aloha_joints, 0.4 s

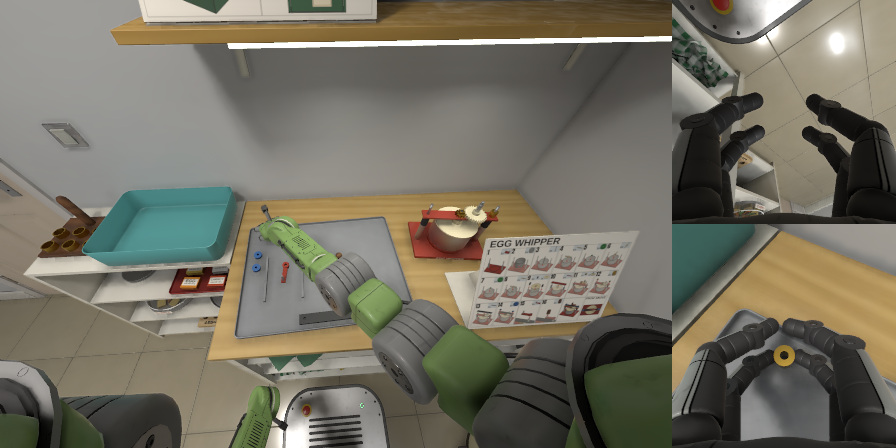R joints -34 45 13 16 4 -30 101, 704 224 897, 63 40 -67, 54 -84 0, 2, tips 19 -12 145, 18 7 143, -18 16 147, -18 -16 147. L joints -2 -18 -12 73 146 58 147, 130 256 546, -10 24 -97, -83 51 21, 40, tips 18 28 147, 18 -28 147, -18 -28 147, -18 28 147. Torso joints 776. Base. Camera 109 -3 1618, 64 -4 -77, -7 -100 0
[-0.034, -0.318, -0.212, 1.269, 2.556, 1.015, 2.559, 0.32, 0.018, 0.028, 0.147, 0.018, -0.028, 0.147, -0.018, -0.028, 0.147, -0.018, 0.028, 0.147, -0.602, 0.784, 0.233, 0.272, 0.076, -0.518, 1.769, 0.02, 0.019, -0.012, 0.145, 0.018, 0.007, 0.143, -0.018, 0.016, 0.147, -0.018, -0.016, 0.147, 0.776, 0.000, 0.000, 0.000]

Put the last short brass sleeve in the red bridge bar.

[-0.035, -0.319, -0.212, 1.269, 2.556, 1.015, 2.560, 0.31, 0.018, 0.028, 0.147, 0.018, -0.028, 0.147, -0.018, -0.028, 0.147, -0.018, 0.028, 0.147, -0.602, 0.690, 0.384, 0.295, 0.108, -0.611, 1.786, 0.02, 0.019, -0.012, 0.145, 0.018, 0.006, 0.143, -0.018, 0.006, 0.143, -0.018, -0.006, 0.143, 0.776, 0.000, 0.000, 0.000]
